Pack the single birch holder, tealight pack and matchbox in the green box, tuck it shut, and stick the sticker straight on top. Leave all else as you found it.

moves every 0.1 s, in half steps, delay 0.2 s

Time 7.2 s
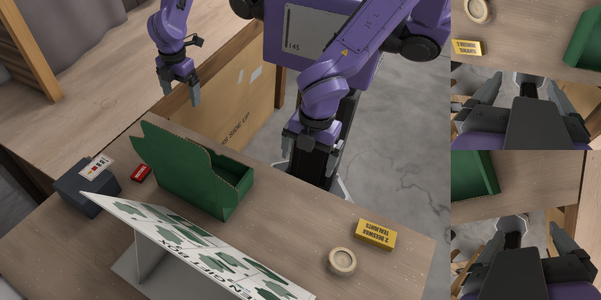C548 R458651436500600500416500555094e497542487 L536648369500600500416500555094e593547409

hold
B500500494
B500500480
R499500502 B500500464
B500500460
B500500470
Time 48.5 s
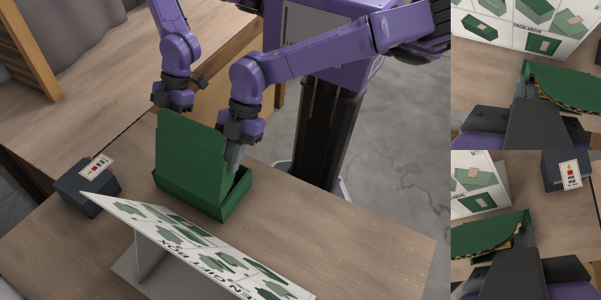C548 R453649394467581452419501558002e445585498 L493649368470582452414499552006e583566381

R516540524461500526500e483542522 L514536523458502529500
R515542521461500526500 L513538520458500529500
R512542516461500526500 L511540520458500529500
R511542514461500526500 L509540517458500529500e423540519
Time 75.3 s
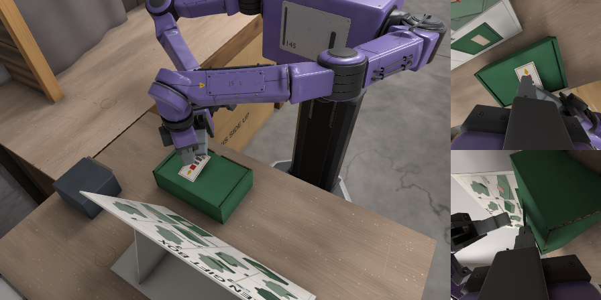C548 R473661389502517401512598517000e440621515 L466657379500600500465500594000e549602389

L497560497
L499534498
hold
hold
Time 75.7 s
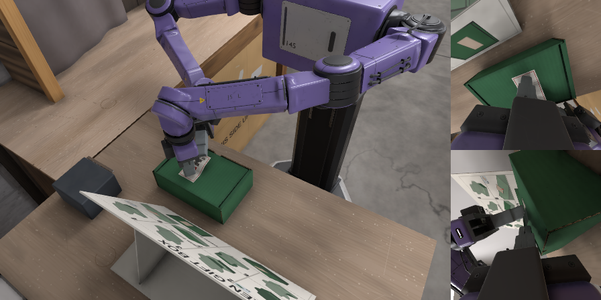C548 R473662389501517402512598517000e440622514 L465665379500600500465500594000e549606389

R500498500500498500514
R500496500500498500509
R500494500
hold
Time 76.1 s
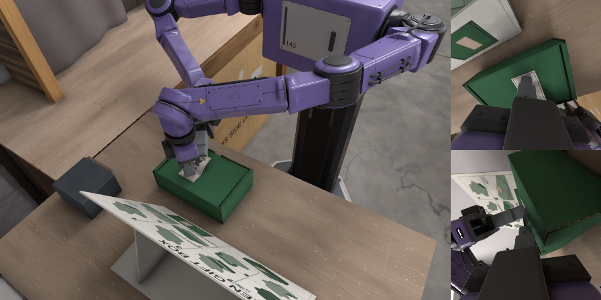C548 R473662389502518402512598518010e440621514 L466666379500600500465500594000e549607389

R501498502500500500497
R511496518
R523492536499502502505
R540492560
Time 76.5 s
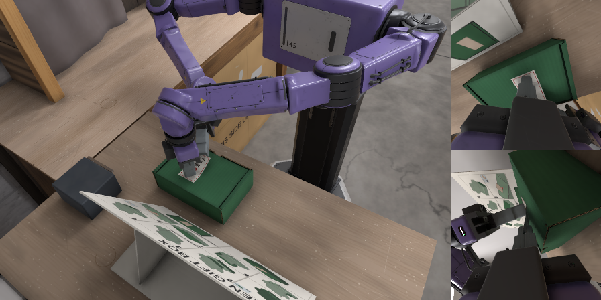C548 R473661390502518402512598518003e440621515 L466666379500600500465500594000e549607389

R551498580
R547512574
R540528562e510520543
R525544537
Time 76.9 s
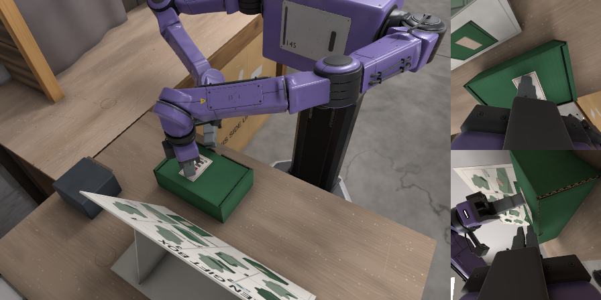C548 R481661402501517402512598518007e441620522 L465666379499600499465500594000e549607389

R511554514
R491546487
R481528471
R479512471
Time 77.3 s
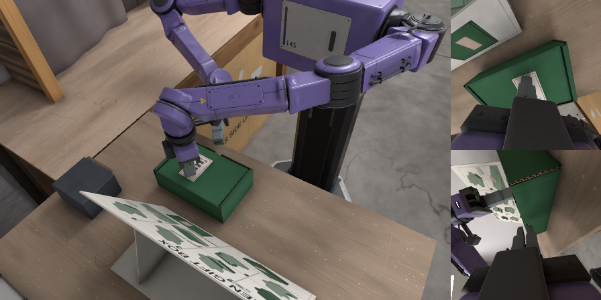C548 R483668404501517402512598517007e441624523 L465666379499600499465501594000e549607389

L502508501
L507508511
L515510521
R497500497500500500500 L522510530e523498471
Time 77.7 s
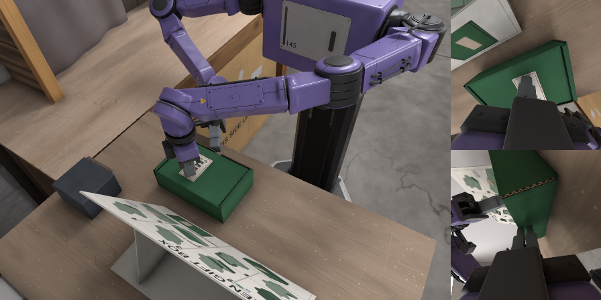C548 R481669401502517402512598518007e441625521 L466666379499600499465501594000e549606388

L525510537
L526510539
L526510539
L526510537
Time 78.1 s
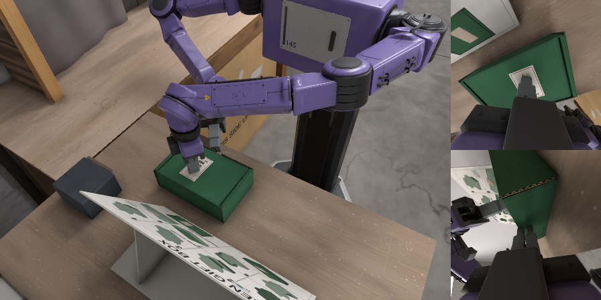C548 R481669401502517402512598517007e441625521 L469666384499600499465501594000e553605384

L525510537
L521510529
hold
hold
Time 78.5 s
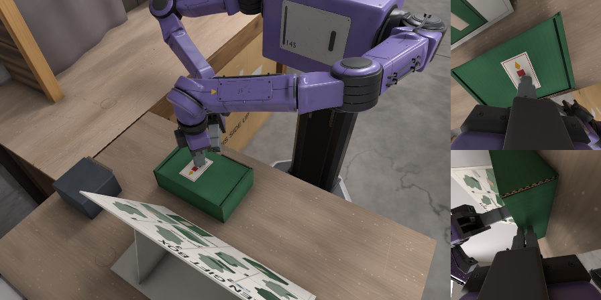C548 R481669401502517402512598517007e441625521 L472666389499600498465501594000e556603381

hold
hold
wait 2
R496494520 L505482504
R492484541 L513452500502500499540e515478492
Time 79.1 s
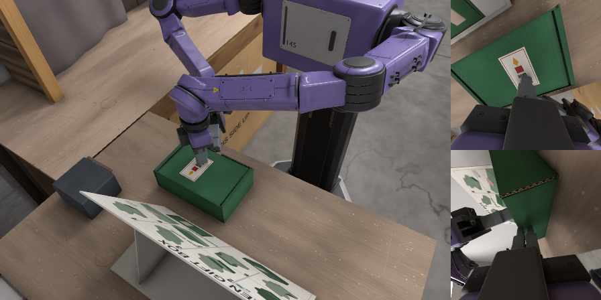C548 R481669401502517402512598517007e441625521 L473666389499600499465501594000e556603381

R474466559 L537420488502500499540e541460475
R457450567 L566402476500500500540e565446459
R439438565 L589396468500500500540e583438452
R428434560500500500540 L592400463501500498538e590442456
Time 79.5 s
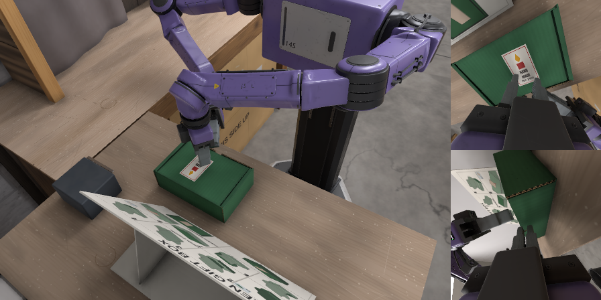C548 R478666407502518402512598518007e443621532 L475659388499600500465500594054e561598377

R419434555500500500540 L569426473
R416440550500500500540 L540458485
R437458537500500500540
R462478522500500500526
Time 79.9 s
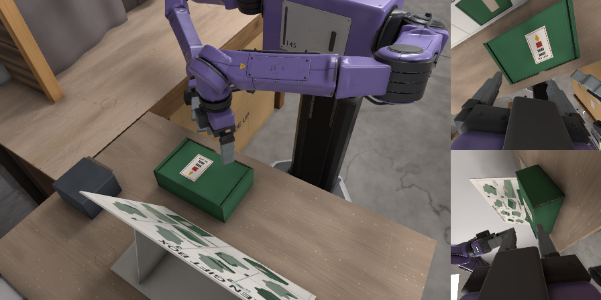C548 R467656417502518402512598518062e451616549 L488645383499600500465500594094e572590372

hold
L501500496500500500500
hold
hold
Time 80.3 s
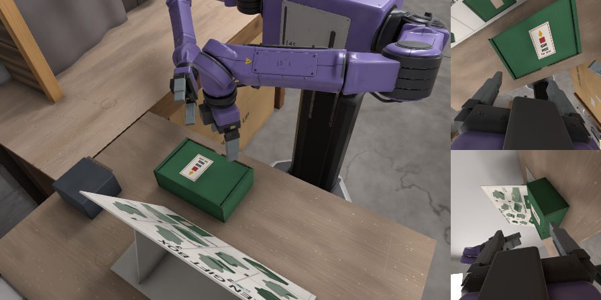C548 R461652421502518402512598518094e454615554 L489644383500600500465500594094e573590372

R500500500
hold
hold
hold
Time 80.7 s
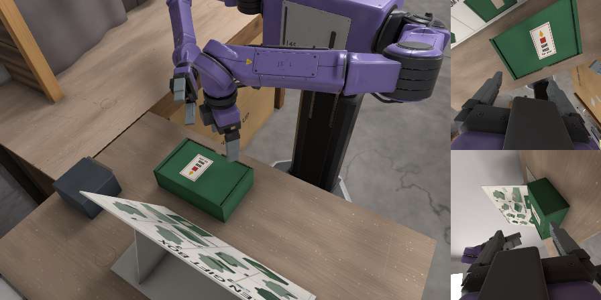C548 R461652421502517402512598518094e454615554 L489644383500600500465500594094e573590372

hold
hold
hold
hold
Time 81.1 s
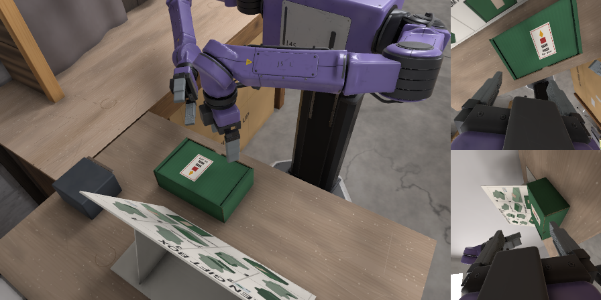C548 R461652420502517402512598518094e454615554 L489644383500600500465500594094e573590372

hold
hold
hold
hold
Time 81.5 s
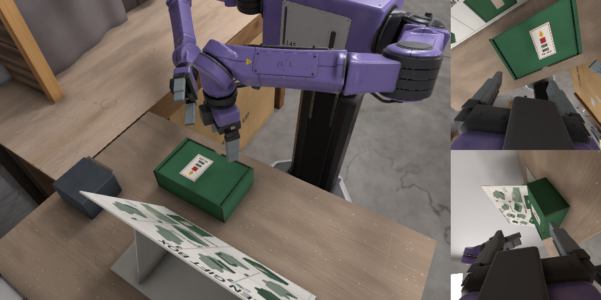C548 R461652421502517402512598518094e454615554 L489644383500600500465500594094e573590372

done
